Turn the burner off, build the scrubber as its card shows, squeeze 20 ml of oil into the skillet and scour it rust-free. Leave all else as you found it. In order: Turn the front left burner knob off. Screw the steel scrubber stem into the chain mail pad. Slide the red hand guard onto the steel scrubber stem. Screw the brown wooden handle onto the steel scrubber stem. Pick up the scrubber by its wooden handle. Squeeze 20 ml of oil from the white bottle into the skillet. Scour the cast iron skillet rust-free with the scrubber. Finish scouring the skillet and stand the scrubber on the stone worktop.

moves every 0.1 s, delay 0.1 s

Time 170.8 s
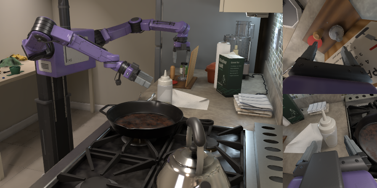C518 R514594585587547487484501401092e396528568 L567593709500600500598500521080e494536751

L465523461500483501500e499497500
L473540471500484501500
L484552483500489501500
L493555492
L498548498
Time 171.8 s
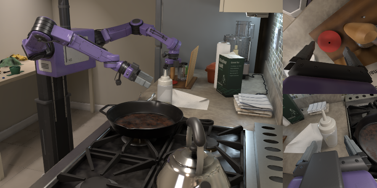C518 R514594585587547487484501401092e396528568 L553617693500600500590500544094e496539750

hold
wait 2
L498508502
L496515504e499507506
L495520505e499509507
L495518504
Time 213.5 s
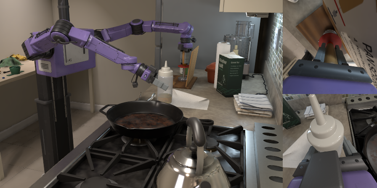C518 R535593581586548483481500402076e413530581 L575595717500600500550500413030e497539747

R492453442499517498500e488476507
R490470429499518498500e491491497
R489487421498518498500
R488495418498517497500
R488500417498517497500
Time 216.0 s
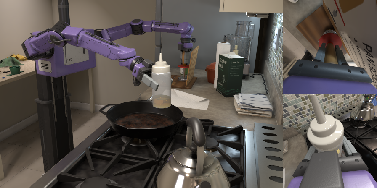C518 R524575512567537436430503429076e412534577 L575595717500600500550500413030e497539747

R500499500536520455500
R501499500541521450500e488518481
R501498500543520447500
R501498500544519445500
R501497500544517444500
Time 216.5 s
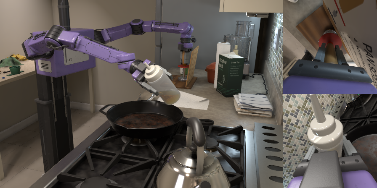C518 R524575512569528433438572467076e408539572 L575595717500600500550500413030e497539747

R501498500544516444500
R501498500545514444500
R501498500545512444500
R501498500545510444500
R501498500543508446500
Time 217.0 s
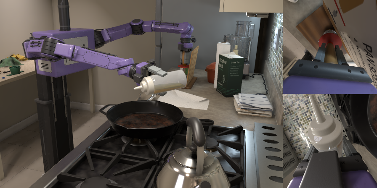C518 R524575511571516431511594532076e405550566 L575595717500600500550500413030e497539747

R500499500541506449500
R500499500535504457500e495527497
R500499500528503465500 Le500504502
R500499500517502478500
hold
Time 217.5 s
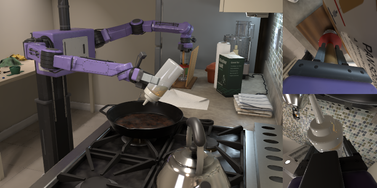C518 R524574511572505430563538568076e403561564 L575595717500600500550500413030e497539747

hold
R501500501
hold
hold
R501500501500500500490
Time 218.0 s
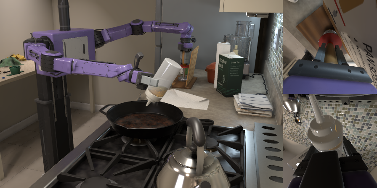C518 R524574511571503430567526569076e403563564 L575595717500600500550500413030e497540747

R501499501500500500490
R501499501500500500490
hold
hold
hold
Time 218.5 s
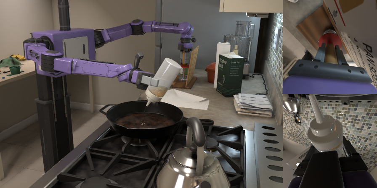C518 R524574511571503430567526569074e403563564 L575595717500600500550500413030e497540747

hold
hold
hold
hold
hold
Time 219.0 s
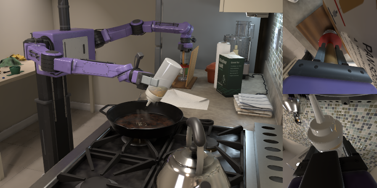C518 R524574511571503430567526569074e403563564 L575595717500600500550500413030e497540747

hold
hold
hold
hold
hold
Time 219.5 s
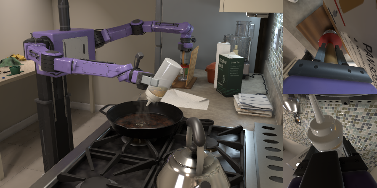C518 R524574511571503430567526569074e403563564 L575595717500600500550500413030e497540747

hold
hold
hold
hold
hold
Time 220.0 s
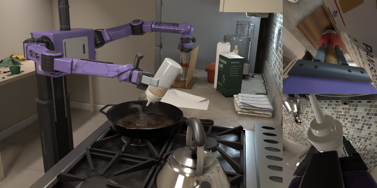C518 R524574511571503430567526569074e403563564 L575595717500600500550500413030e497540747

hold
hold
hold
hold
hold
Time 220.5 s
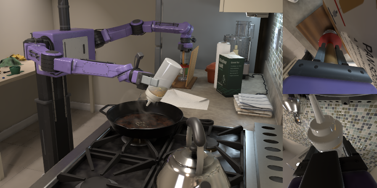C518 R524574511571503430567526569074e403563564 L575595717500600500550500413030e497540747

hold
hold
hold
hold
hold
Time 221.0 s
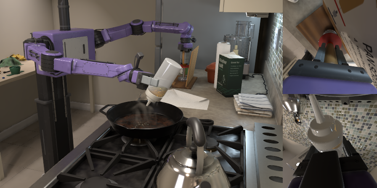C518 R524574511571503430567526569074e403563564 L575595717500600500550500413030e497540747

hold
hold
hold
hold
hold
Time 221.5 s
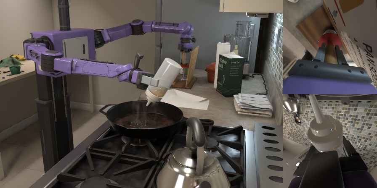C518 R524574511571503430567526569074e403563564 L575595717500600500550500413030e497540747

hold
hold
hold
hold
hold
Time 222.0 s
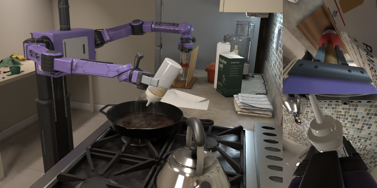C518 R524574511571503430567526569074e403563564 L575595717500600500550500413030e497540747

hold
hold
hold
hold
hold
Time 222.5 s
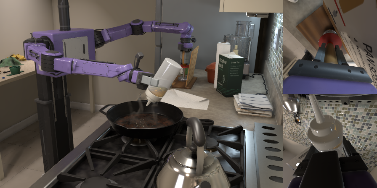C518 R524574511571503430567526569074e403563564 L575595717500600500550500413030e497540747

hold
hold
hold
hold
hold
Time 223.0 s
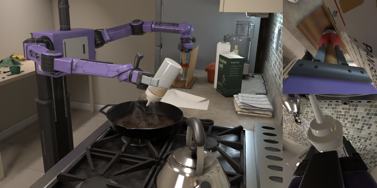C518 R524574511571503430567526569074e403563564 L575595717500600500550500413030e497540747

hold
hold
hold
hold
hold
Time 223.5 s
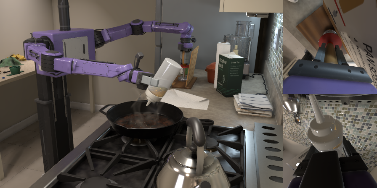C518 R524574511571503430567526569074e403563564 L575595717500600500550500413030e497540747

hold
hold
hold
hold
hold
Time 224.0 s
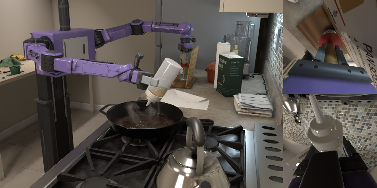C518 R524574511571503430567526569074e403563564 L575595717500600500550500413030e497540747

hold
hold
hold
hold
hold
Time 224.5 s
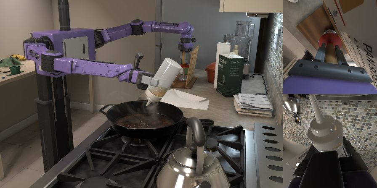C518 R524574511571503430567526569074e403563564 L575595717500600500550500413030e497540747

hold
hold
hold
hold
hold
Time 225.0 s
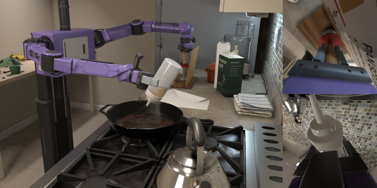C518 R524574511571503430567526569074e403563564 L575595717500600500550500413030e497540747

hold
hold
hold
hold
hold
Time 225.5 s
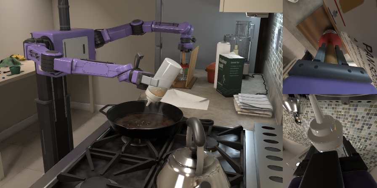C518 R524574511571503430567526569074e403563564 L575595717500600500550500413030e497540747

R501501500491499512507
R501501500481497524500
R501501500470496538500
R500500501463494546507
R500501501458493552500
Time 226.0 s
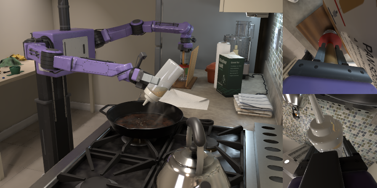C518 R524574511572506431557551564075e403560564 L575595717500600500550500413030e497540747

R500501501455491555507
R500501501454489556500
R501500501454487556500
R500500500455486555500
R500500500455484555500e510474515
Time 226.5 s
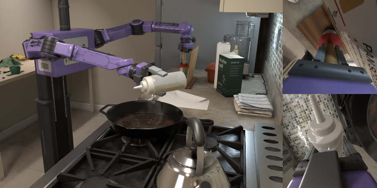C518 R524575511571519432490598516076e405546567 L575595717500600500550500413030e497540747

R500500501455482554500
R500500501456481554500
R500499501458480551500
R500499501461480548500
R500500501467481541500
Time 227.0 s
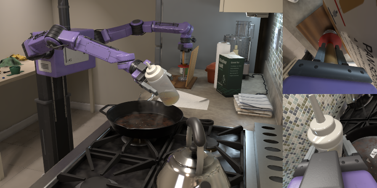C518 R524575511568531434430553452076e410536574 L575595717500600500550500413030e497540747

R500500501474484532500
R501500500483490520500
R501500501
hold
hold
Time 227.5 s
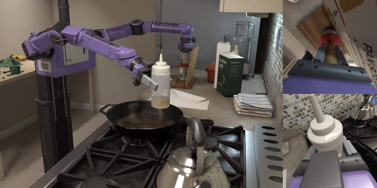C518 R524575512567537436430501428076e412533578 L575595717500600500550500413030e497540747

hold
hold
hold
hold
hold
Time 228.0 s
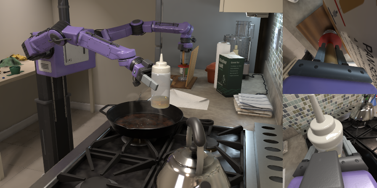C518 R524575512567537436430501428076e412533578 L575595717500600500550500413030e497540747

hold
hold
hold
hold
hold
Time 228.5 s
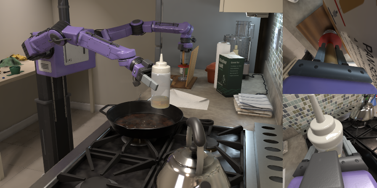C518 R523575512567537436430501428076e412533578 L575595717500600500550500413030e497540747

hold
hold
R501500500508505490500
R501499500518511479500
R501500500529516465500
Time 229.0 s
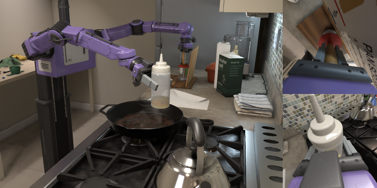C518 R524575512567537435430503429076e412533578 L575595717500600500550500413030e497540747

R502499500536519456500
R502500501540521450500
R502498500543521447500e488522480
R501498500544519446500
R501498500545518445500
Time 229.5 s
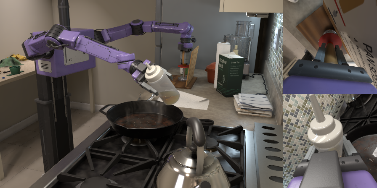C518 R524575512569528433439572467076e409538572 L575595717500600500550500413030e497540747

R500498499545516445507
R501498500545514445500
R501498500545512444500
R501498500545511444500
R501498500544509446500
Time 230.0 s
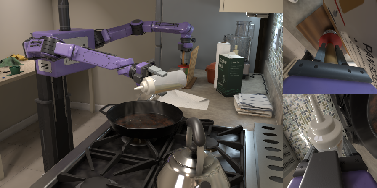C518 R524575511571516432509594532076e404549566 L575595717500600500550500413030e497540747

R500498499541507450500
R500499500535504457500
R500499500528503465500
R500500500518502478500
R501500501509501489500
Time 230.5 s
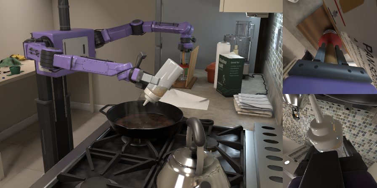C518 R524574511572505431563538568076e403560564 L575595717500600500550500413030e497540747

hold
hold
hold
hold
R501499501500500500490
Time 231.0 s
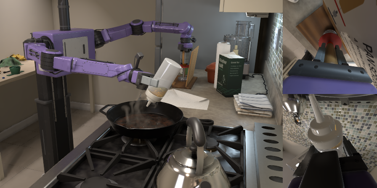C518 R524574511572504431566526570076e403561564 L575595717500600500550500413030e497540747

hold
hold
hold
hold
hold
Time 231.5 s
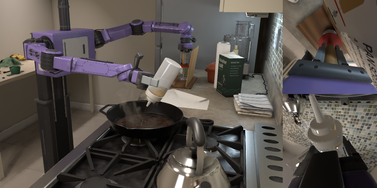C518 R524574511572504431566526570074e403561564 L575595717500600500550500413030e497540747

hold
hold
hold
hold
hold
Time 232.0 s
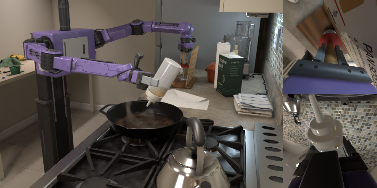C518 R524574511572504431566526570074e403561564 L575595717500600500550500413030e497540747

hold
hold
hold
hold
hold
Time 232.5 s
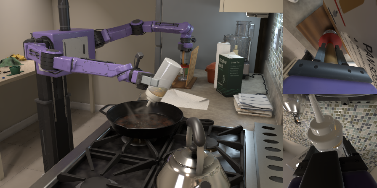C518 R524574511572504431566526570074e403561564 L575595717500600500550500413030e497540747

hold
hold
hold
hold
hold
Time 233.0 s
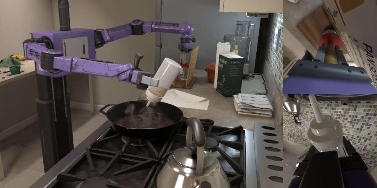C518 R524574511572504431566526570074e403561564 L575595717500600500550500413030e497540747

hold
hold
hold
hold
hold
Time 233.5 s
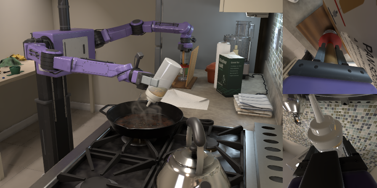C518 R524574511572504431566526570074e403561564 L575595717500600500550500413030e497540747

hold
hold
hold
hold
R501500500490499512507e499497500
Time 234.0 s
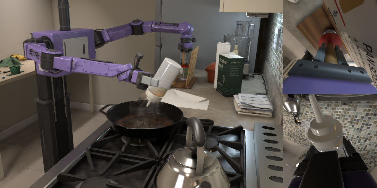C518 R524574511572504431566526570074e403561564 L575595717500600500550500413030e497540747

R501501500480498524500
R501501501469497538500
R501501501462495546507
R501500501458493552500
R500500500455491554507
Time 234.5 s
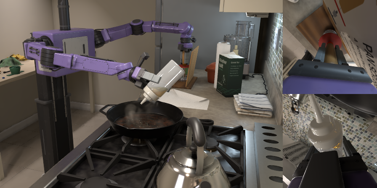C518 R524575511572509431548565559075e403557564 L575595717500600500550500413030e497540747

R500500501454489555500
R500501501454487556500
R500501501455486556500
R500500500455484555500e509474515
R500500501455482554500
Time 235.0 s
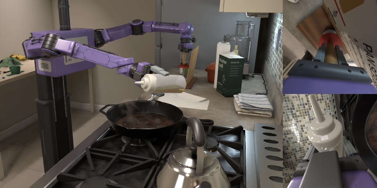C518 R524575511571521432474596503076e406543568 L575595717500600500550500413030e497540747

R500500501456481554500
R500500501458480551500
R500499501461480548500
R500499501467482541500
R500499500473485533500
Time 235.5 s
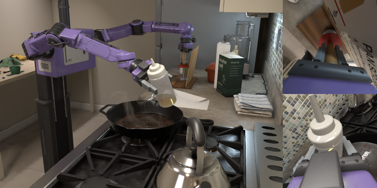C518 R524576512568533435427538443076e411535576 L575595717500600500550500413030e497540747

R501500501483490521500
hold
R501500501
hold
hold
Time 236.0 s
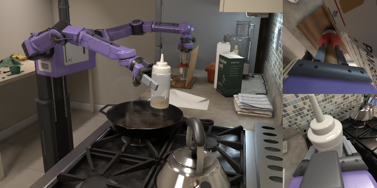C518 R524575512566538435430500428076e413533579 L575595717500600500550500413030e497540747

hold
hold
hold
hold
hold
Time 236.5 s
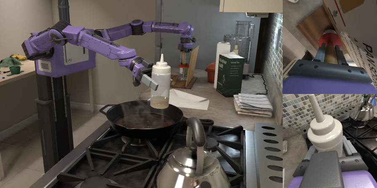C518 R524575512566538435430500428076e412533578 L575595717500600500550500413030e497540747

hold
hold
hold
hold
hold
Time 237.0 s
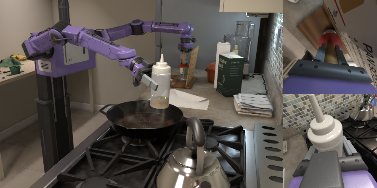C518 R523576512566538435430500428076e412533578 L575595717500600500550500413030e497540747

hold
R504499518500496500500
R507498536500492500500
R511497558500488501500e491477504
R512497571501486501500
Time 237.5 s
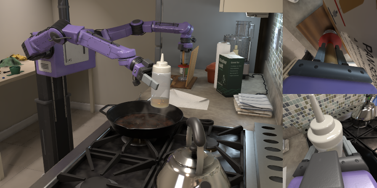C518 R524575516569537438433500426076e412530579 L575595717500600500550500413030e497540747

R514497580501484501500
R514498583501483501500
R514498584500483501500
R514499585500483500500
R514505584500482500500
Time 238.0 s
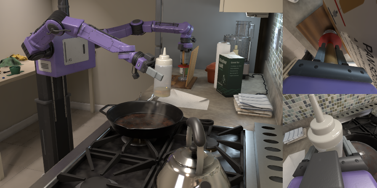C518 R529574547580539454450500413076e409521582 L575595717500600500550500413030e497540747

R513516580500482500500e505506501
R511534569500482500500
R509551555500483499500
R506561535500485499500
R504563519500487499500
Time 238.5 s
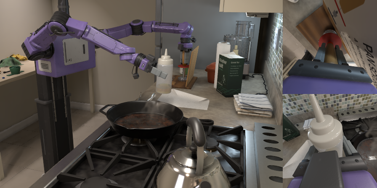C518 R534583577589539475473499404076e411524582 L575595717500600500550500413030e497540747

R501555508
R500545502
R500532500
R500522500
R500513500
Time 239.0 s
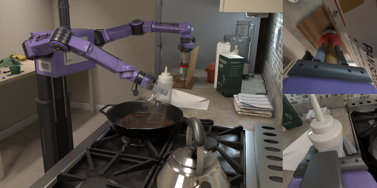C518 R535604582591538485484500401076e414541576 L575595717500600500550500413030e497540747

hold
R500503499500500500500
hold
hold
hold
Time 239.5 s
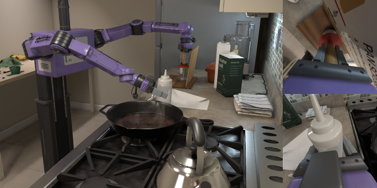C518 R535606582592537485484500401076e414544575 L575595717500600500550500413030e497540747

R501500500500500500500
hold
hold
hold
hold
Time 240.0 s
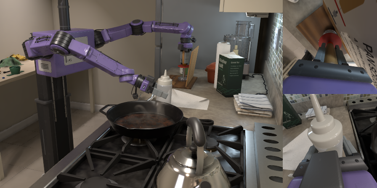C518 R535606582592537485484500401076e414544575 L575595717500600500550500413030e497540747

hold
hold
hold
R500500500500500500519 L500491501
R498500501 L499477501500502500500
